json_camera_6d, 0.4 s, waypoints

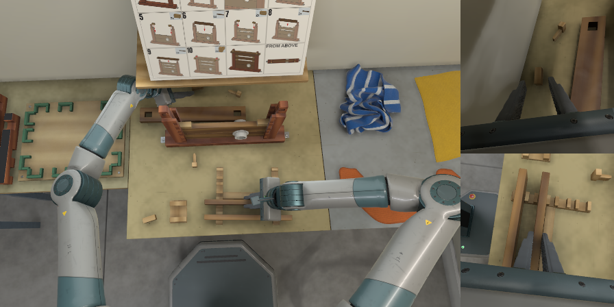R 62 169 1060, -43 20 88, 1 -97 23, 17. L -161 -251 1141, 52 -20 83, 37 93 -1, 49. Base. Camera 1110, 0 -23 -97
{"right": {"position": [0.062, 0.169, 1.060], "rotation": [-0.905, -0.103, -0.413, 0.006, -0.973, 0.229], "gripper": 0.017}, "left": {"position": [-0.161, -0.251, 1.141], "rotation": [0.769, -0.308, -0.560, 0.367, 0.930, -0.007], "gripper": 0.049}, "base": [0.000, 0.000, 0.000]}

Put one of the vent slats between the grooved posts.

{"right": {"position": [0.057, 0.142, 1.004], "rotation": [-0.908, -0.093, -0.408, -0.011, -0.969, 0.246], "gripper": 0.000}, "left": {"position": [-0.161, -0.251, 1.141], "rotation": [0.769, -0.308, -0.561, 0.367, 0.930, -0.007], "gripper": 0.049}, "base": [0.000, 0.000, 0.000]}
